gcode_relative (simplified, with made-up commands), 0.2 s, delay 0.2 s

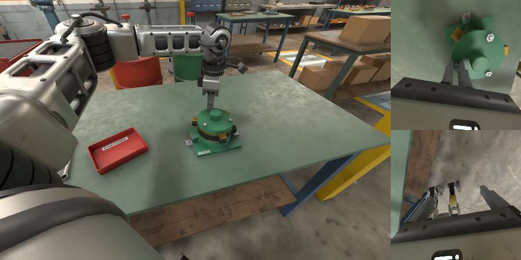R 341 -215 1067, 0 0 -100, 0 -100 0, 110. L 513 258 962, 0 1 -100, -91 -41 0, 12. Base. Head 34 43. Camera 108 47 1272, 61 41 -68, 56 -83 0

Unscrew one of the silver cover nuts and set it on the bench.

T2 G91 G1 X0.9 Y-0.5 Z0.2 A0.4 B-0.2 C24.9 S0.3
